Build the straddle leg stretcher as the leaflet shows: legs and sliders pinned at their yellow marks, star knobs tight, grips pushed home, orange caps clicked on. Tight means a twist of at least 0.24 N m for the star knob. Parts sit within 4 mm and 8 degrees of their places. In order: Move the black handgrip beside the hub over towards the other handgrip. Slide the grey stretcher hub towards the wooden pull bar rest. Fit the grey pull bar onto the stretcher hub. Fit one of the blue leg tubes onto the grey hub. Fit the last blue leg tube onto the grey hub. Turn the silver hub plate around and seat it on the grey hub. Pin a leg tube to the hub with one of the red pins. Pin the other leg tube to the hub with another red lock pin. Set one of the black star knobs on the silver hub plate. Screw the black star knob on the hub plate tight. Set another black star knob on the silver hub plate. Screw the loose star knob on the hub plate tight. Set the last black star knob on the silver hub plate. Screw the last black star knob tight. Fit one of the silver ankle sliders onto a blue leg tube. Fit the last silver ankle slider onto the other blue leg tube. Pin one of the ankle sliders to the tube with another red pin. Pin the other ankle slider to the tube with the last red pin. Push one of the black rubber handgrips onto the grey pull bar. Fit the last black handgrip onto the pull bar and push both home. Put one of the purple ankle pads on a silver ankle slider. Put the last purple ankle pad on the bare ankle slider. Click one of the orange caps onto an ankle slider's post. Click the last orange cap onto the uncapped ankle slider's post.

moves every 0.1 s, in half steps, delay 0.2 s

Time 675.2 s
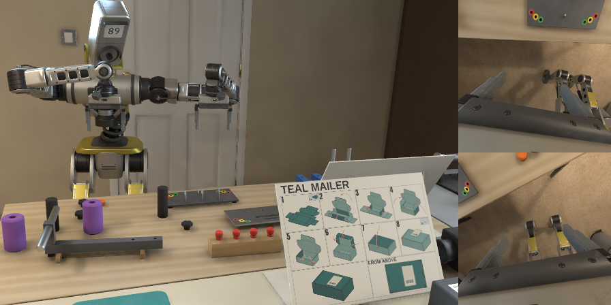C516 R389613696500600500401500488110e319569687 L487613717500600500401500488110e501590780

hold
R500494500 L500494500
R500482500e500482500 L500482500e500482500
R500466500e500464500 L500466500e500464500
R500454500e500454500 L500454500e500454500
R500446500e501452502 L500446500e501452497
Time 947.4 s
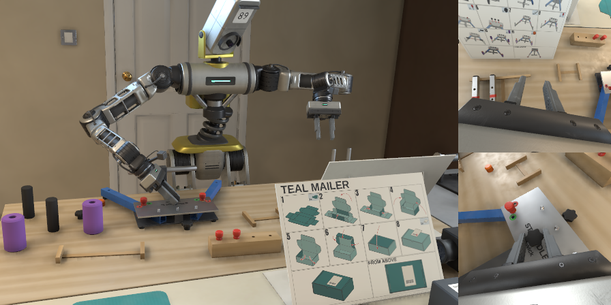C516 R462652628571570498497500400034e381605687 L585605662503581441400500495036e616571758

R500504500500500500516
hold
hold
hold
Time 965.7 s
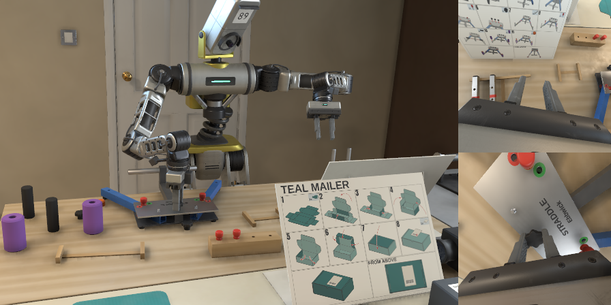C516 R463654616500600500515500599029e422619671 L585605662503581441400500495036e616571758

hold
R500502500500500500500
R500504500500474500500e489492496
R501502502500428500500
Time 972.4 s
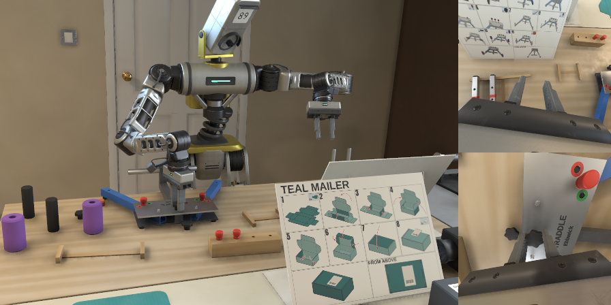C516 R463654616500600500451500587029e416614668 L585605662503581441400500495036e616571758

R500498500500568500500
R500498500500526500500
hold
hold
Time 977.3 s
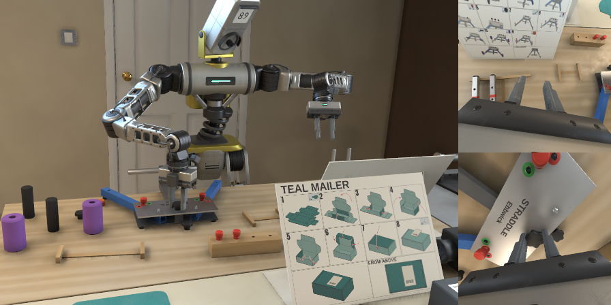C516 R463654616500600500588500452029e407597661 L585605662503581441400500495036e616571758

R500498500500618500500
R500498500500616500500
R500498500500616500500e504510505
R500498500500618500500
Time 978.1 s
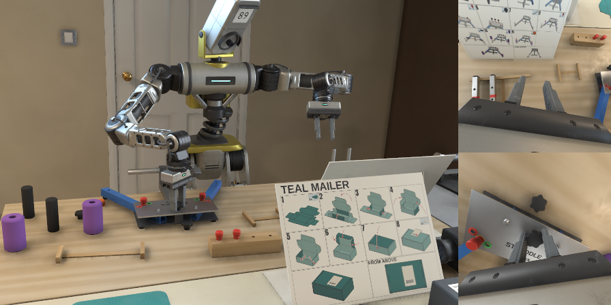C516 R463654616500600500429500429029e410605664 L585605662503581441400500495036e616571758

R500498500500618500500
R500498500500618500500
R500498500500616500500e510516507
R500498500500616500500
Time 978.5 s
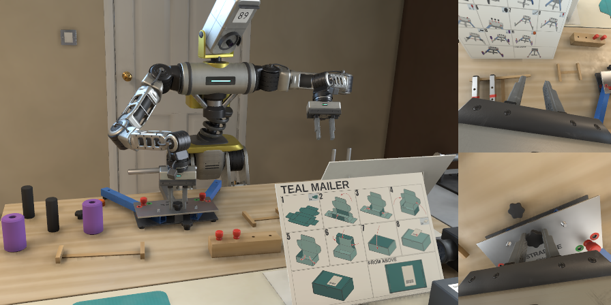C516 R463654616500600500400500509029e412610666 L585605662503581441400500495036e616571758

R500498500500618500500
R500498500500618500500
R500498500500616500500
R500498500500616500500
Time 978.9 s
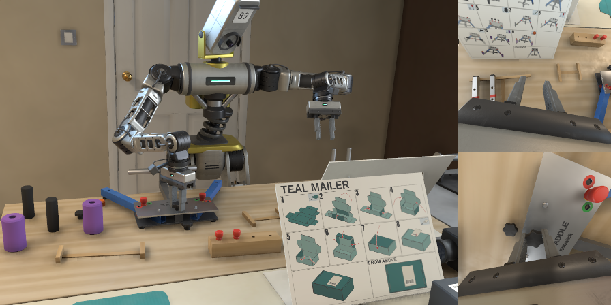C516 R463654616500600500434500575029e415613668 L585605662503581441400501495036e616571758

R500498500500610500500e520518511
R500498500500570500500
hold
hold
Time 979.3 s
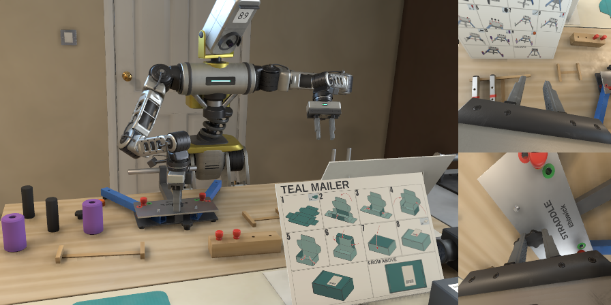C516 R463654616500600500512500599029e420618671 L585605662503581441400500495036e616571758

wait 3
R500496500
hold
hold
R500494500500500500513
hold
hold
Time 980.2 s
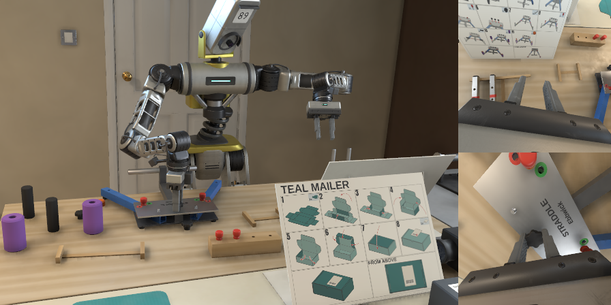C516 R463654616500600500513500599029e420618671 L585605662503581441400500495036e616571758

hold
R500502500500474500500
R501502502500428500500
R501502502500396500500
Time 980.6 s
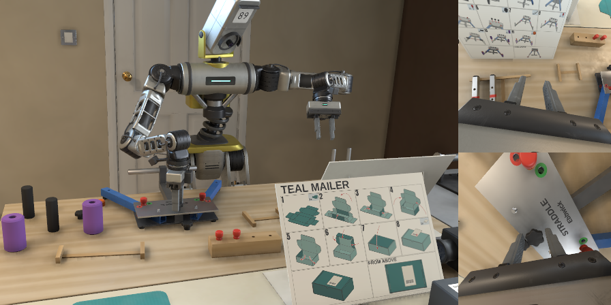C516 R463653616500600500511500599042e420618670 L585605662503581441400500495036e616571758

R500502500500384500500
R500500500500382500500
R498500501500384500500
R500500500500384500500
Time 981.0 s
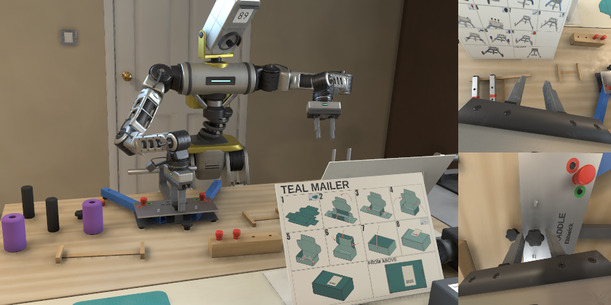C516 R463654616500600500439500579042e416614669 L585605662503581441400500495036e616571758

R500500500500384500500e483474486
R500500500501384502500
R501500502500382500500
R501500502500382500500
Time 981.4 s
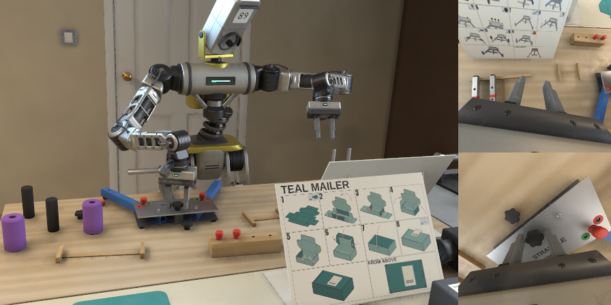C516 R463654616500600499400500494042e411608665 L585605662503581441400500495036e616571758

R500500500500384500500
R500500500501384502500
R500500500500384500500
R500500500500384500500
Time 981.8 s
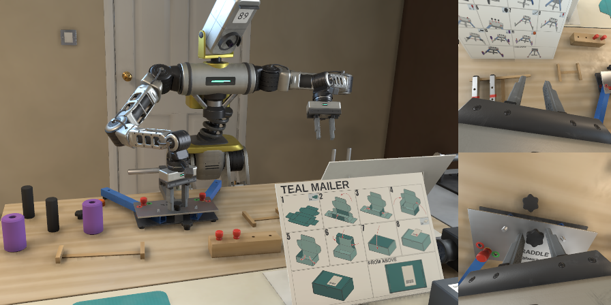C516 R463654616500600500441500419042e409604664 L585605662503581441400501495036e616571758

R500500500500382500500
R500500500500382500500
R500500500500384500500
R500500500500384500500
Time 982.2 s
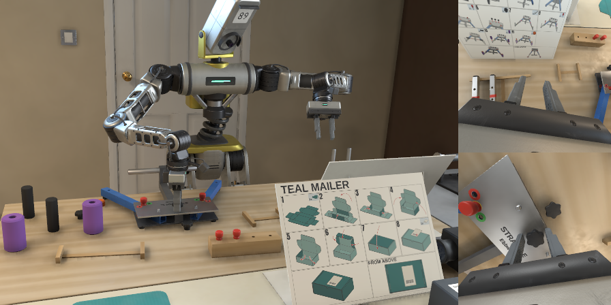C516 R463654616500600500513500401042e408602663 L585605662503581441400500495036e616571758

R499500498500384500500
R500500500500384500500e495480494
R500500500500382500500
R500500500500382500500
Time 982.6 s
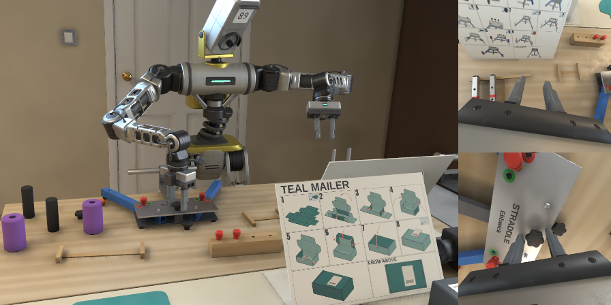C516 R463654616500600500590500455042e407597661 L585605662503581441400500495036e616571758

R500500500498384501500
R500500500500410500500
R500498500500456500500
R500500500500488500500
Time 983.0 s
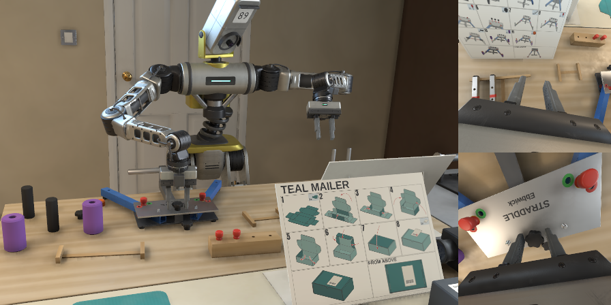C516 R463654616500600500596500528042e406595661 L585605662503581441400500495036e616571758

hold
hold
R500500500500500500483
hold
hold
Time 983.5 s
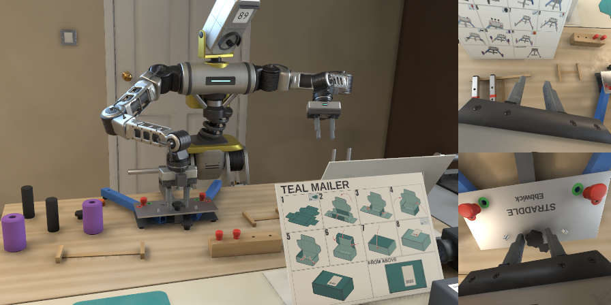C516 R463654616500600500592500539042e406595660 L585605662503581441400500495036e616571758

hold
R500500500500528500500
R500500500500574500500
R500500500500606500500
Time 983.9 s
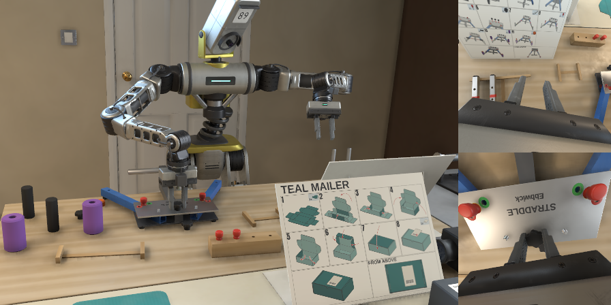C516 R463654616500600500593500537029e406595660 L585605662503581441400500495036e616571758

R500500500500616500500
R500500500500618500500
R500500500500618500500e502508504
R500500500500618500500
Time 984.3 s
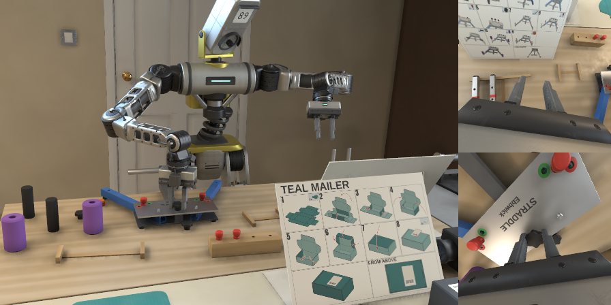C516 R463654616500600500592500461029e407598661 L585605662503581441400500495036e616571758

R500500500500618500500
R500500500500618500500
R498498501500618500500
R498498501500618500500
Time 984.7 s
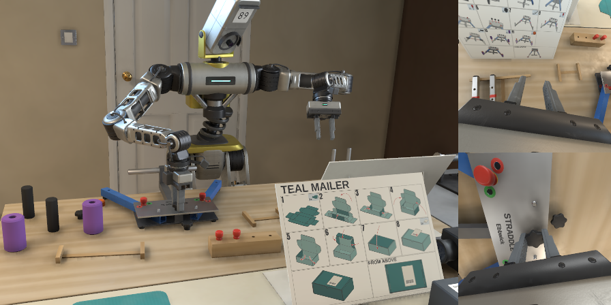C516 R463654616500600500529500404029e408601662 L585605662503581441400500495036e616571758

R498498501500618500500
R499498503500620500500
R499498503500620500500e504514505
R499498503500618500500
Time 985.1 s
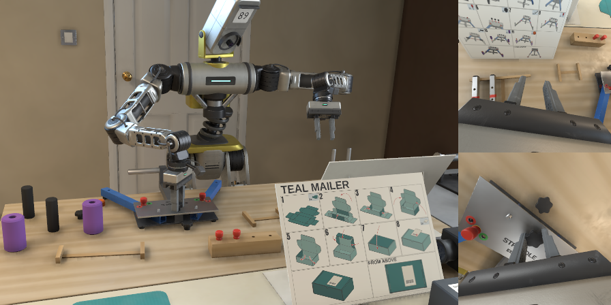C516 R463654616500600500445500417029e410605664 L585605662503581441400500495036e616571758

R499498503500616500500
R499498503500618500500
R499498503500618500500
R501498502500618500500
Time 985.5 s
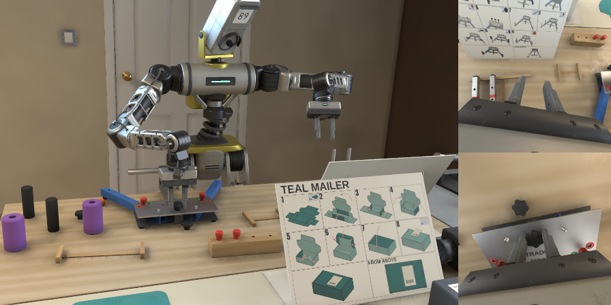C516 R463654616500600500401500490029e412609666 L585605662503581441400500495036e616571758

R501498502500618500500
R501498502500618500500
R501498502500618500500e516518510
R501498502500618500500
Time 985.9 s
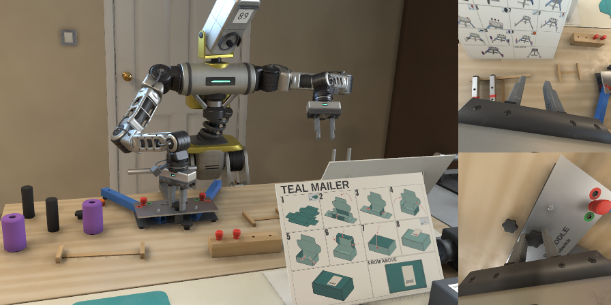C516 R463654616500600500429500571029e415614668 L585605662503581441400501495036e616571758

R501498502500618500500
R501498502500592500500
R501498502500544500500
R501498502500512500500
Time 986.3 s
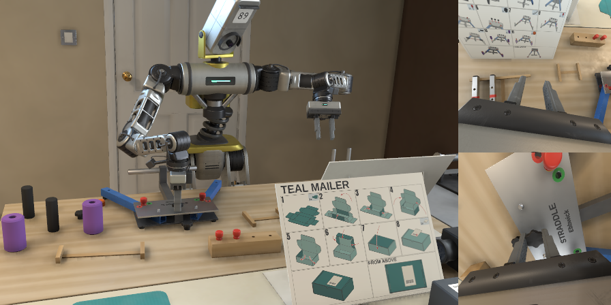C516 R463654616500600500507500600029e420618670 L585605662503581441400500495036e616571758

hold
hold
R501498502500516500500
R501498502500526500500
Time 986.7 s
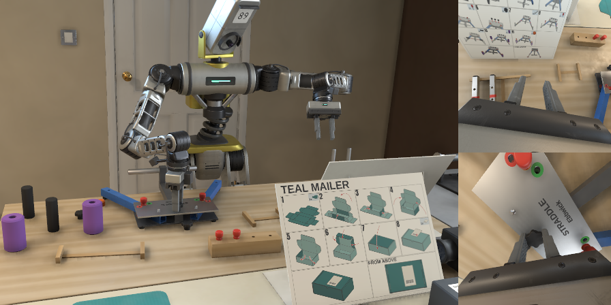C516 R463654616500600500518500598029e420618671 L585605662503581441400500495036e616571758

R501498502500520500500
hold
hold
R501498502500502500513
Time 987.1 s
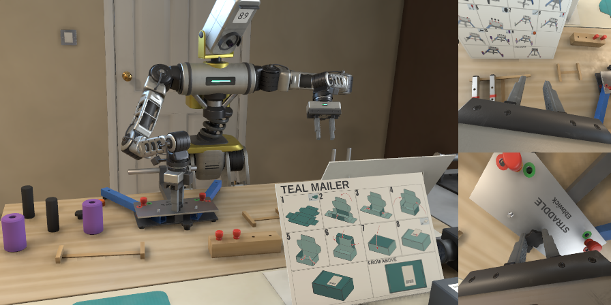C516 R463654616500600500530500595030e421619671 L585605662503581441400500495036e616571758

hold
hold
hold
R502498499
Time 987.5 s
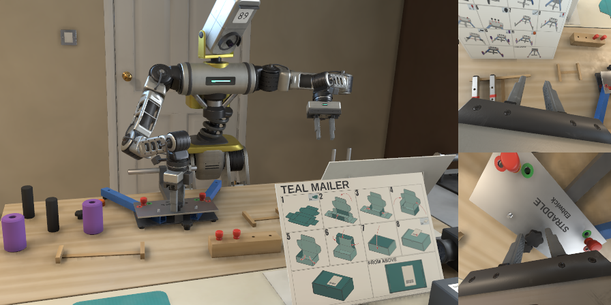C516 R463654616500600500531500595043e421619671 L585605662503581441400500495036e616571758

R502490499
R500482500
R500466500
R500456500
R500462500
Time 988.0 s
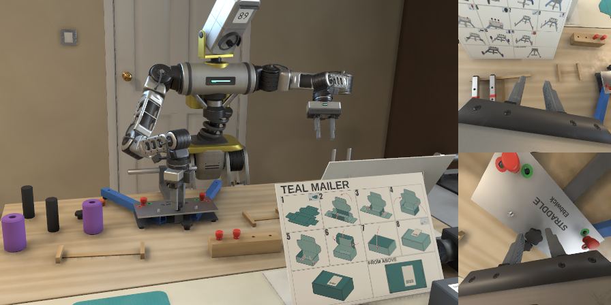C516 R463651616500600500531500595043e421618670 L585605662503581441400500495036e616571758

R500476500
R499488498
R500496500
hold
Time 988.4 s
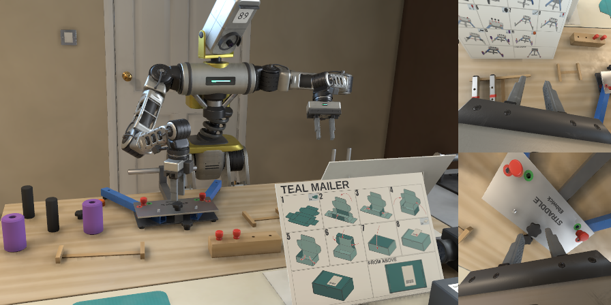C516 R463644616500600500531500595043e422617669 L585605662503581441400500495036e616571758

R500500500
hold
hold
hold
R500502500
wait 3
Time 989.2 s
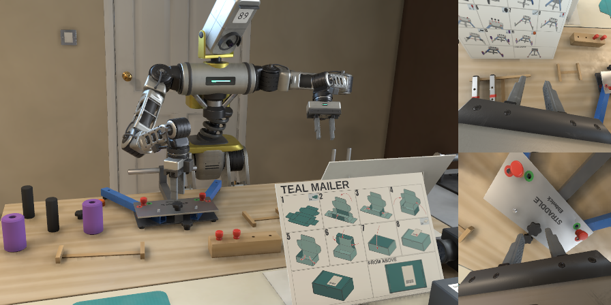C516 R463644616500600500531500595043e422616668 L585605662503581441400500495036e616571758

R501500497500492500500
R503500497500480500500e490488492
R506498493500462500500e475472483
R507498490500446500500e467456476
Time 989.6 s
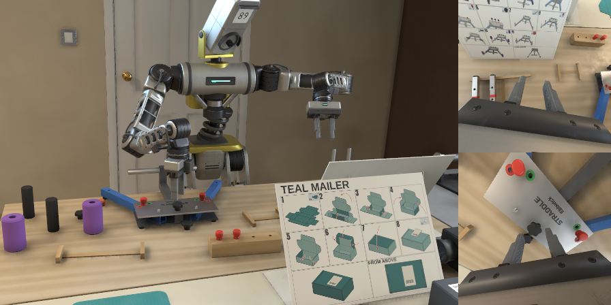C516 R463644616500600500526500596043e422616668 L585605662503581441400500495036e616571758

R507498490500438500500e469450475
R508498490500434500500e483462481
R508498488500432500500e496476486
R509500487502432499503
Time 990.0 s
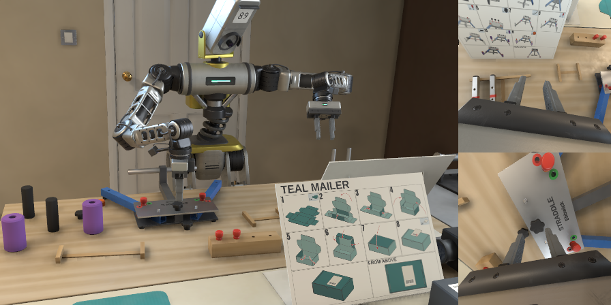C516 R465644614500600500480500598043e415606663 L585605662503581441400501495036e616571758

R508498490502432499500
R510498489499432498500
R508498488499432498500
R508498490500430500500
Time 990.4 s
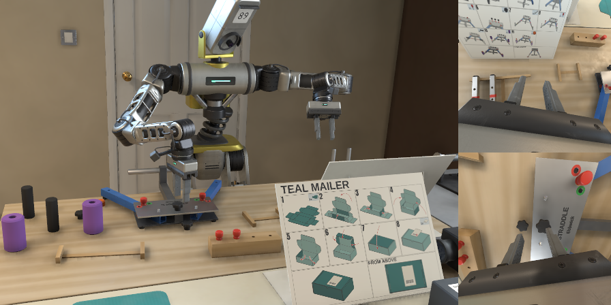C516 R467643611500600500434500575046e416603661 L585605662503581441400500495036e616571758

R510498489500430500500
R509498487500432500503
R508498488500432500500
R508500490500432500500
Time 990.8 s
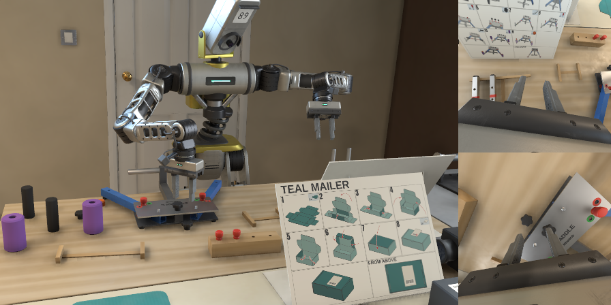C516 R469643608500600500406500533047e418600659 L585605662503581441400501495036e616571758

R508500490498432501500
R508498490500432500500
R508498488500434500500
R508498488500440500500e507480490
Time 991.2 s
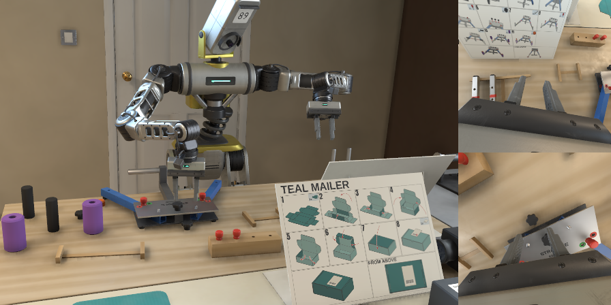C516 R471643606500600500402500483049e420597657 L585605662503581441400501495036e616571758

R506500493500456500500e504486494
R503498497500472500500
hold
hold
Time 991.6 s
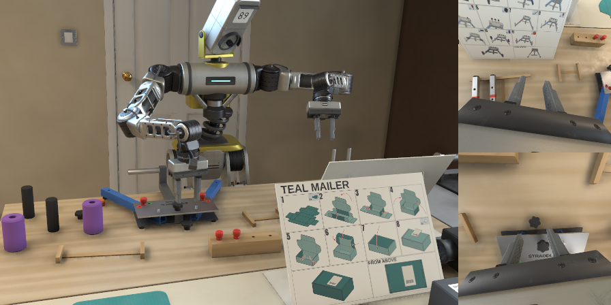C516 R472643604500600500413500450049e422595656 L585605662503581441400501495036e616571758

R499500498500500500500
hold
R500500500
hold
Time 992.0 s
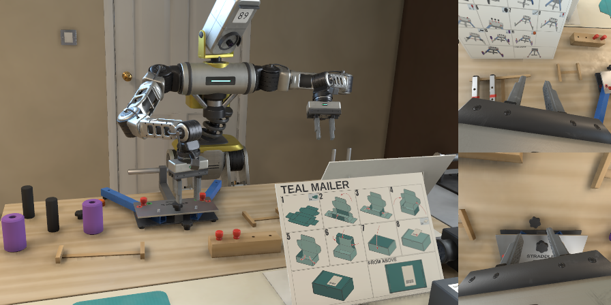C516 R472643604500600500414500449049e422595655 L585605662503581441400500495036e616571758

hold
R500508500
R500518500
R500534500500502500500
R498548501
R498558501
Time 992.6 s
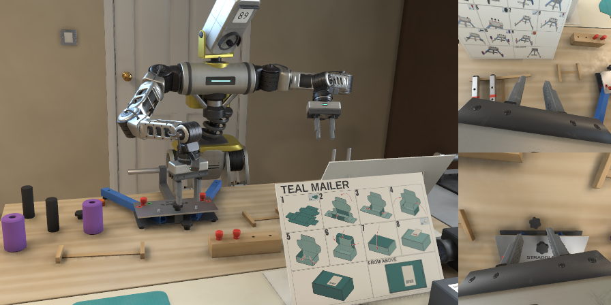C516 R472644604500600500414500449049e422595656 L585605662503581441400500495036e616571758

R500560500
R500558500
R500552500
R500538500
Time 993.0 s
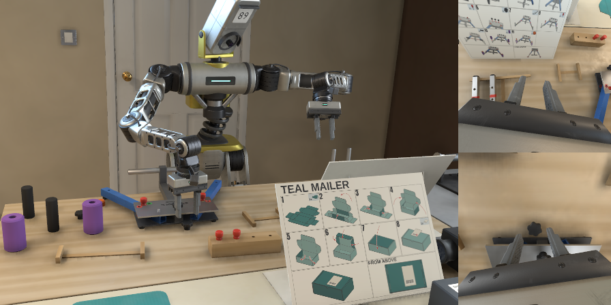C516 R472658604500600500413500450049e424601658 L585605662503581441400501495036e616571758

R500524500
hold
hold
hold
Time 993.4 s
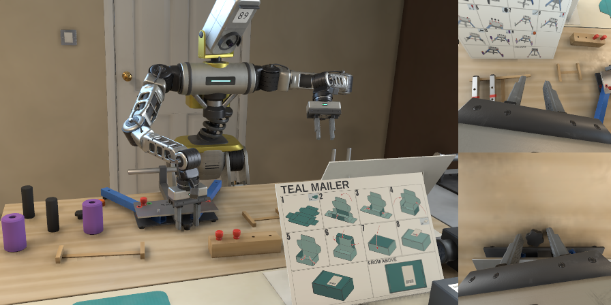C516 R472665604500600500413500450049e425603659 L585605662503581441400500495036e616571758

R500500500498500501460
R500500500498500501460
R500500500500500500460
R500500500500500500490
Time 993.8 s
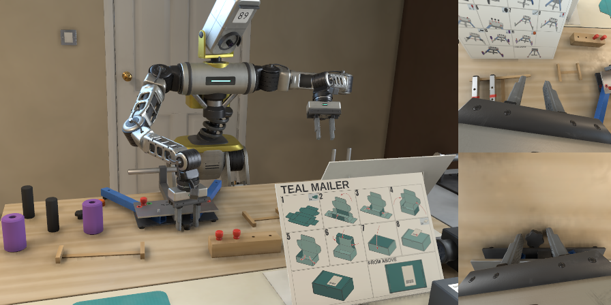C516 R472665604500600499414500450032e425603659 L585605662503581441400500495036e616571758

R502500499500500500490
R500500500500500500490
hold
hold
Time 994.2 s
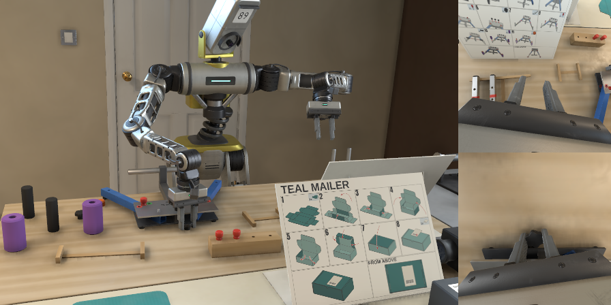C516 R472665604500600499414499450029e425603659 L585605662503581441400500495036e616571758

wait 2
R500490500
R499476498
R498460496500496500500
R497452493502486499500
R487460477500462500500
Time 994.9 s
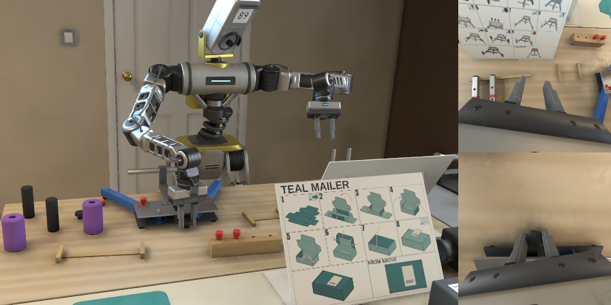C516 R472663604500600499413500450029e424602658 L585605662503581441400500495036e616571758

R479476463500440500500
R472484458500428500500
R469482461500426500500
R466480465500426500500
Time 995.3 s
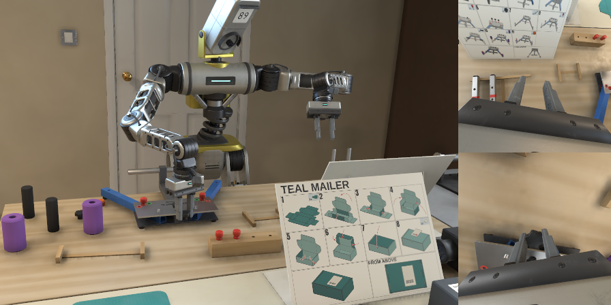C516 R469654599500600500435500424029e425596655 L585605662503581441400501495036e616571758

R464478468498424501500
R460478474498424501500
R457476482499426503500
R456474489501426502500e473476499
